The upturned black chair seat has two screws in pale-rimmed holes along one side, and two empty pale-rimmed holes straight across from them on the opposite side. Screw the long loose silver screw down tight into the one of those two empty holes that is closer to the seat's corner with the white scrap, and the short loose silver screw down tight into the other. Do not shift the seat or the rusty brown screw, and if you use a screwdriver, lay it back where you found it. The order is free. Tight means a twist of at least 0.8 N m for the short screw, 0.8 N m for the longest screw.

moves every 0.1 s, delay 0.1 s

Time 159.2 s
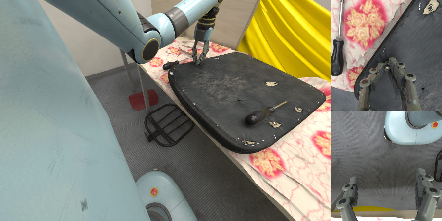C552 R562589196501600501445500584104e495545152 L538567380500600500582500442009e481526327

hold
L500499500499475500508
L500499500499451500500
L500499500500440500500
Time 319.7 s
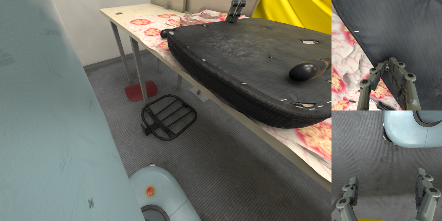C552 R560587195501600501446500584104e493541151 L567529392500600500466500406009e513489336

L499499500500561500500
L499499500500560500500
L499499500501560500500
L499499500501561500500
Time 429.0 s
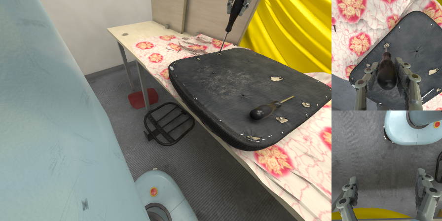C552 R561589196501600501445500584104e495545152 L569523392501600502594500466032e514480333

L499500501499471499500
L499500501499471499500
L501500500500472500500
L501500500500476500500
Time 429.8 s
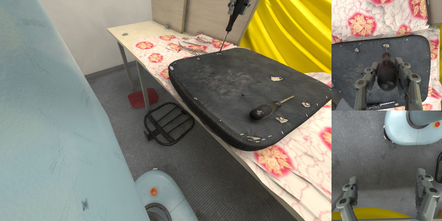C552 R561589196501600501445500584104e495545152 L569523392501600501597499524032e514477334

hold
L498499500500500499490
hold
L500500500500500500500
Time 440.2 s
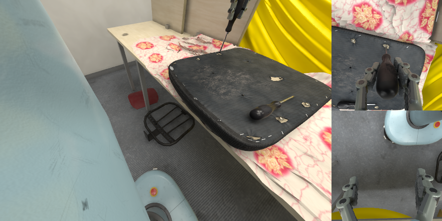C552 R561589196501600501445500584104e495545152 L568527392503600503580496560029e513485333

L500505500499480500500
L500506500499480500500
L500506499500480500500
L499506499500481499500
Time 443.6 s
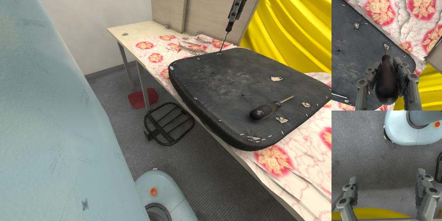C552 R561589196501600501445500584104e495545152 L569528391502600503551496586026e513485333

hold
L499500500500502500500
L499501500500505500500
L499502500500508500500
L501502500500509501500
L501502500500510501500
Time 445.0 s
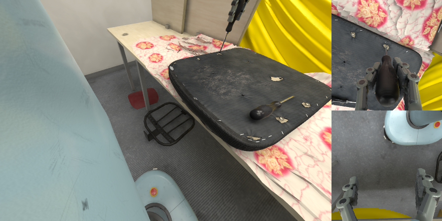C552 R561589196501600501446500584104e495545152 L569528392502600503573496568026e513484333

L499502499500506500500
L500502499500506501500
L501502499500506501500
L500501499500506500500
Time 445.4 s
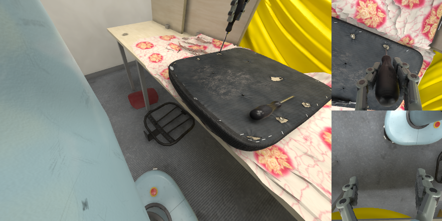C552 R561589196501600501445500584104e495545152 L568528392502600503576497565026e513484333

L500502499500506500500
L500502499500506500500
L500499500500499500500
hold
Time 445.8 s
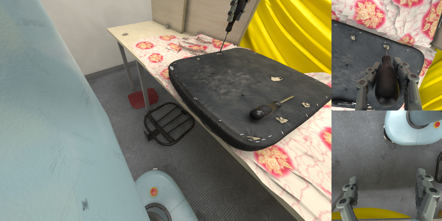C552 R561589196501600501445500584104e495545152 L568528392502600502578497562026e513484333

hold
hold
hold
L500500499501502500500
L500501499501507500500
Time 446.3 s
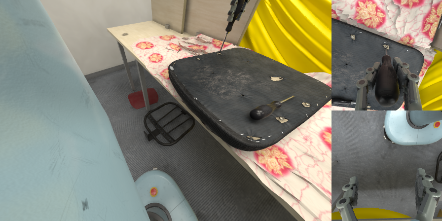C552 R561589196501600501445500584104e495545152 L568528392502600502577497563026e513484333

L500501500500511500500
L499502500500514500500
L500501499501513500500
L501501501500509500500
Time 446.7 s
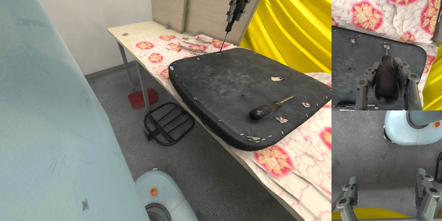C552 R561589196501600501445500584104e495545152 L568529392502600502585497553026e513484333

L501502500500507500500
L501501500500506500500
L501501499501505500500
L501501500500505500500
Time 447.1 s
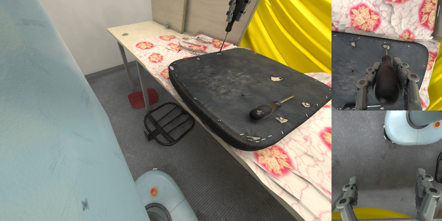C552 R561589196501600501446500584104e495545152 L568529392502600502589498545025e513483333

L499501500500507499500
L499501500500510499500
L500501499501513500500
L501501499501514501500
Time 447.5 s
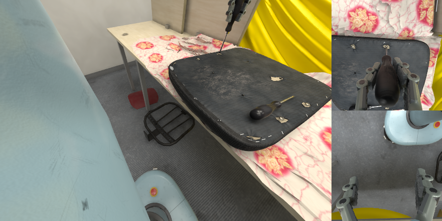C552 R561589196501600501445500584104e495545152 L568529392502600502594497535025e513484333

L500501501500514500500
L500501500500513500500
L499501500500513500500
L500501500500514501500
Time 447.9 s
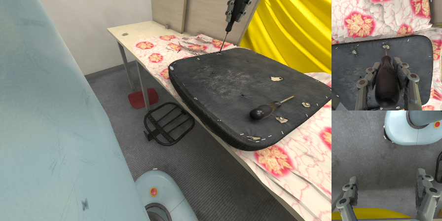C552 R561589196501600501445500584104e495545152 L568529392503600501598497519025e513483334

L500500500500513501500
L500501499501510500500
L500501499501508499500
L500501500500506499500
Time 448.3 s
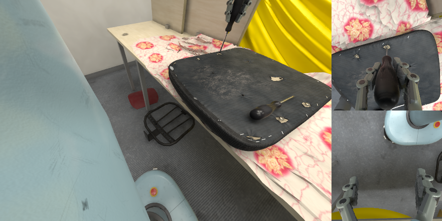C552 R561589196501600501445500584104e495545152 L568529392501600502600498507025e513483333

L502501502499505500500
L502501500500505500500
L501501499501505499500
hold
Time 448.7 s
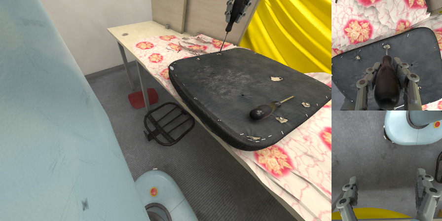C552 R561589196501600501446500584104e495545152 L568529391501600501600499500024e513483333

hold
hold
L500500500500500500500
hold
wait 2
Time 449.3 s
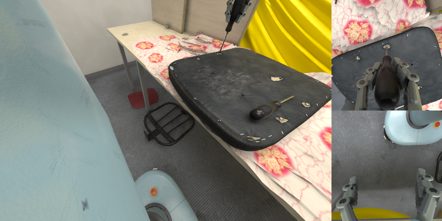C552 R561589196501600501445500584104e495545152 L568529391501600502600499500024e513483333

L500499500500500500500
hold
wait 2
L500500500500500500507
hold
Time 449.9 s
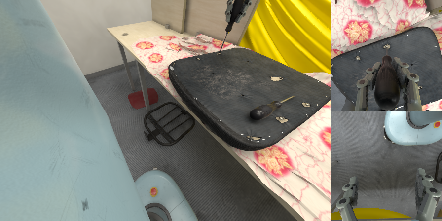C552 R561589196501600501445500584104e495545152 L568529391501600501600499500024e514483333

L500500500500501500500
L500500500500505499500
L500501501500510499500
L501501501500512500500
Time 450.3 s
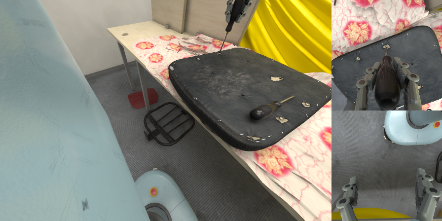C552 R561589196501600501445500584104e495545152 L568529392502600501600498494025e513483333

L500501500500511500500
L501501500500507500500
hold
hold
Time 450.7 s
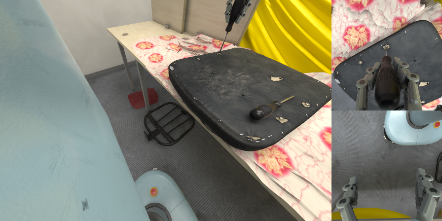C552 R561589196501600501446500584104e495545152 L569530392501600501599499484024e514481334

hold
L499500501500501499490
hold
hold
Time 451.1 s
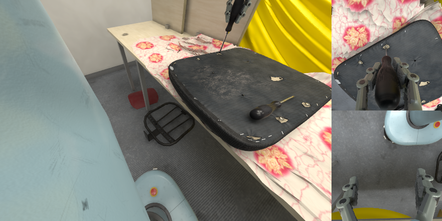C552 R561589196501600501445500584104e495545152 L568530392502600500599498483024e513481334

hold
hold
hold
L500501499501502500500
L500501499501507500500
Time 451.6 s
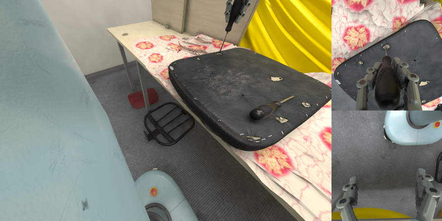C552 R561589196501600501445500584104e495545152 L568530392502600500598498483023e513482334

L500501500500512500500
L500501501500515500500
L501500501500514500500
L502500500501510500500
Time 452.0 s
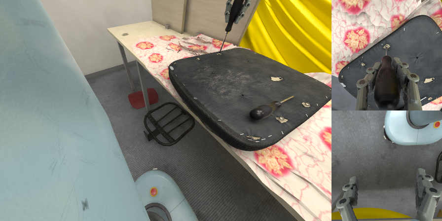C552 R561589196501600501445500584104e495545152 L568530392501600500596499471024e513482334

L502500500501507500500
L500501501500507499500
L500501500500507499500
L501500500500507500500
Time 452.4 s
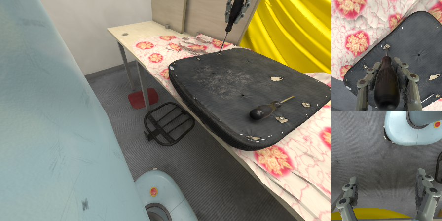C552 R561589196501600501446500584104e495545152 L568530392501600500592499461024e513481334

L501500500500507500500
L501501500500507500500
L500499500500500500500
L500499500
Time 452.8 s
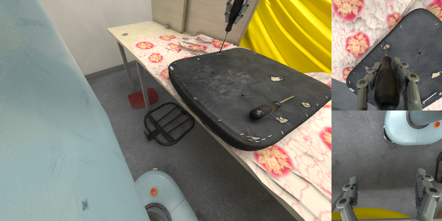C552 R561589196501600501445500584104e495545152 L568530392500600500590500457024e514479334

hold
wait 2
L500498500
L501492500500498499500
L500486499500494497500
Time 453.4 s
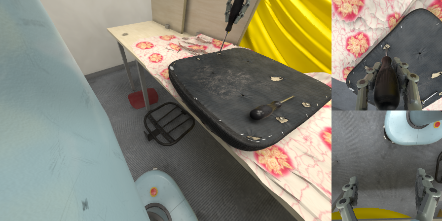C552 R561589196501600501445500584104e495545152 L568529392500600500591500458023e514479334

L499488499500485494500
L499496500499476492500
L499500499499470490500
L499499498499467489500
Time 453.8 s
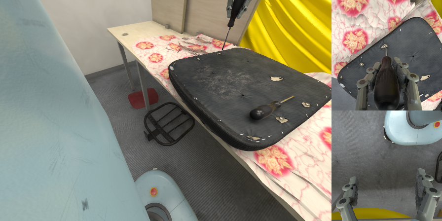C552 R561589196501600501445500584104e495545152 L569526392510600501598491483023e509490334

L496500496499466488500
L496500495499465488500
L494501494499463487500
L493500492499462487500
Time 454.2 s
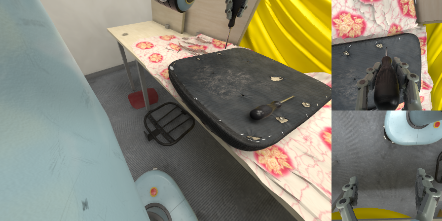C552 R561589196501600501446500584104e495545152 L567526390524596510591474533023e501506333

L491501490499461487500
L489502488499461486500
L487503485499461486500
L487503483499461487500
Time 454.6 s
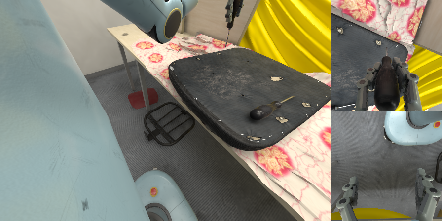C552 R561589196501600501445500584104e495545152 L564526386532591525558460571023e493516330

L486503481498461487500
L483504480498463487500
L486504482499470490500
L489503486499479493500
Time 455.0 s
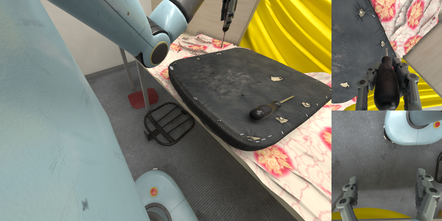C552 R561589196501600501445500584104e495545152 L556528378531585543496455589023e486530319

L495501493499489497500
L498500498500496499500
hold
hold
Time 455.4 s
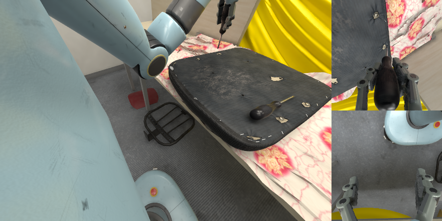C552 R561589196501600501445500584104e495545152 L554529375528584547481456588023e486532317

hold
R500496500e500496500 L500496500e502496499
R500489500e500490500 L500489500e502489499
R500482500e500483500 L500481500e502481499
R500477500e500480500 L499476499e502477499
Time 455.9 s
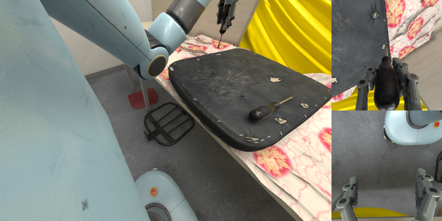C552 R561588196501600501445500584104e495545152 L555529375528584547481456588023e486532317

R500473500e501479500 L499472499e503475500
R500474500e501480500 L500473500e503475500
R500477500e500480500 L500477500e502477499
R500480500e500480500 L500480500e501479498
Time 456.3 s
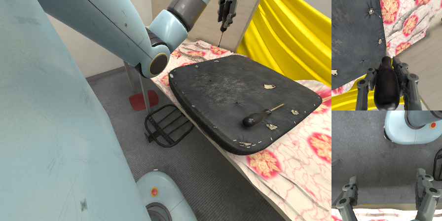C552 R562587196501600501445499584104e496545153 L555527375528584547482456588023e487530317

R500480500e500480500 L499480499e500479498
R500480500e499479500 L499479499e500479498
R500479499e499479500 L500479500e501478499
R499479499e499479499 L500479500e501478499
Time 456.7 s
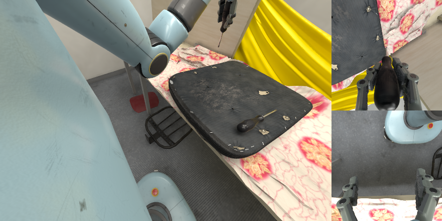C552 R562587196501600501445500584104e496545153 L555527375528584547482456588023e487530317

R499479500e500479500 L500479500e501478499
R500479500e500479500 L499479499e501478499
R500482500e499479499 L499482499e500479498
R500488499e499480499 L500488500e499483497
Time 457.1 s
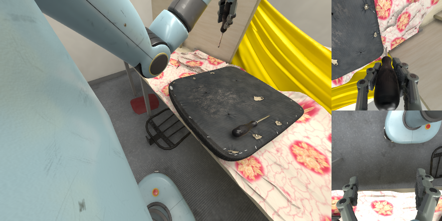C552 R562587196501600501445500584104e496546153 L555528375528584547482456588023e487531316

R499495499 L500494500500500500500
L500498500
R500499500
hold
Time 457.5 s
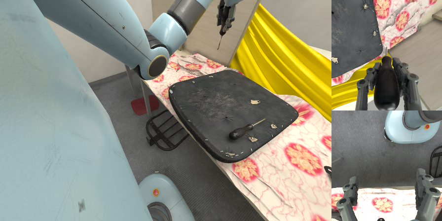C552 R562590196501600501445500584104e496546152 L555530375528584547482456588023e486532316

hold
L498503499496490496500
L496506501490480492500
L493510501486471488500
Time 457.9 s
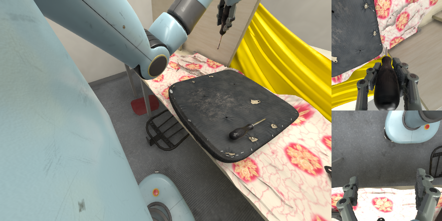C552 R562589196501600501445500584104e496546153 L555531375526585546471461588023e486531316

L492512502484464486500
L492514502483460486500
L492513501484459486500
L492513501485459487500
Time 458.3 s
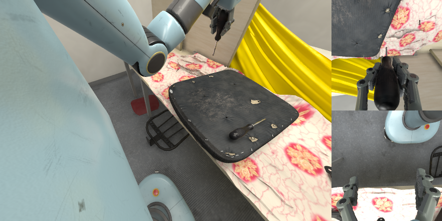C552 R562589196501600501445500584104e496546153 L552536376521589539430486570023e485530318

L491514501485459488500
L492512502485458489500
L492513502486457490500
L492513501487457491500
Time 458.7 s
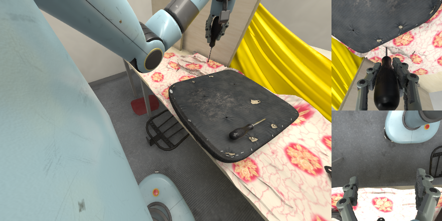C552 R562589196501600501445500584104e496546152 L549542377516594530402511516023e483529321

L492513500488456492500
L491512502488456493500
L492513503488456494500
L492513502489455495500
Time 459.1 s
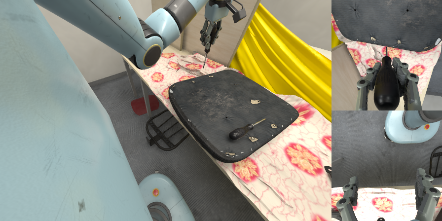C552 R562589196501600501445500584104e496546153 L545547378510597521415519452023e482528323

L492513501490455496500
L492512501491455497500
L492512501492455498500
L492512501492455499500
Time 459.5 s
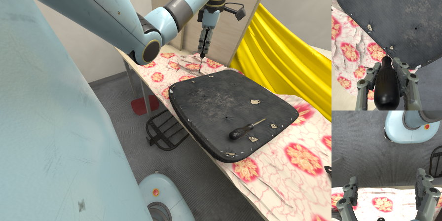C552 R562589196501600501445500584104e496546153 L541554379504599510472511404023e482526326

L492512501492456500500
L493509501494465500500
L495506500497476500500
L498503501498487501500
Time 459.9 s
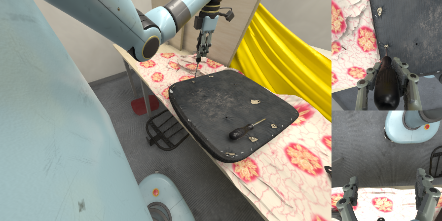C552 R562589196501600501445500584104e496546152 L538559379501600502528501404023e481525327

hold
hold
hold
L499499499
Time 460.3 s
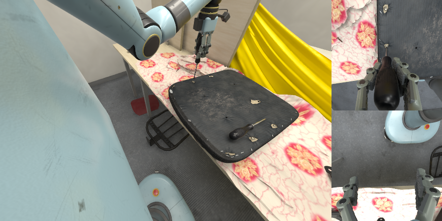C552 R562589196501600501445500584104e496546152 L538560379500600500535500406023e482524327

hold
L500500500500503500500
L500501501500510500500
L499503500501516500500
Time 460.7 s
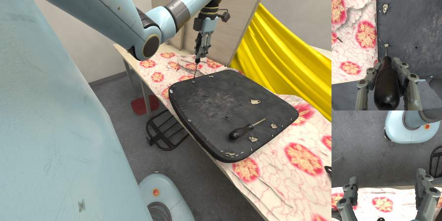C552 R562589196501600501445500584104e496546153 L538560379500600500532500405023e482524327

L499503500501517500500
L499503501500517500500
L499503501500517500500
L499502501500514500500
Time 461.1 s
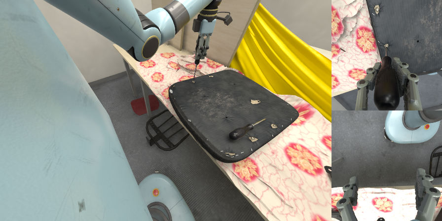C552 R562589196501600501445500584104e496546153 L538561380500600501510501401023e481525327

hold
hold
hold
L501501499
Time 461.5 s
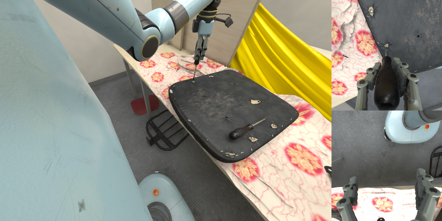C552 R562589196501600501445500584104e496546153 L538562380500600500498500400023e481525327

L501502499
hold
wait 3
L500500500
L500501501
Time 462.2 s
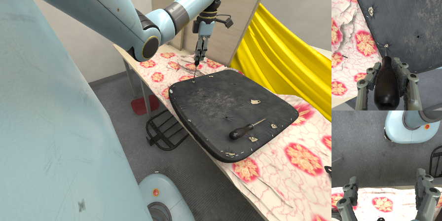C552 R562589196501600501445500584104e496546153 L538563380500600500498500400023e481525327

hold
L499501500
hold
L500501499
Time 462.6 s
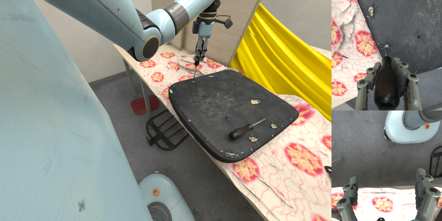C552 R562589196501600501445500584104e496546153 L538563380500600500498500400023e481525327

L500501500
L500502500
hold
hold
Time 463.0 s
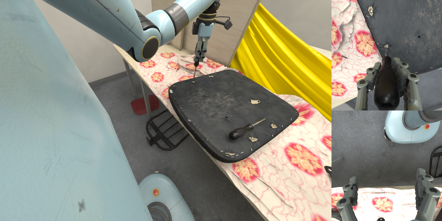C552 R562589196501600501445500584104e496546153 L538564380500600500498500400023e481525327

hold
L500501500
hold
L500501500500505500500
L500502500500513500500
L500501501500519500500
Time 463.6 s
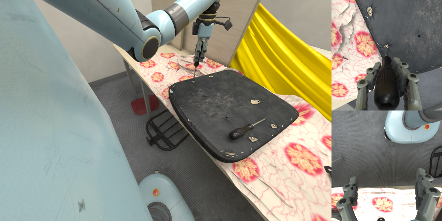C552 R562589196501600501445500584104e496546153 L538564380500600500489500401023e481525327

L500501501500521500500
L500501501500521500500
L500501500501520500500
L500501500501520500500
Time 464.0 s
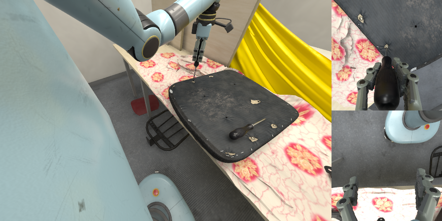C552 R562589196501600501445500584104e496546153 L538564380500600500460500408023e481525327

L500501501500521500500
L500501501500521500500
L500501501500521500500
L500501501500521500500
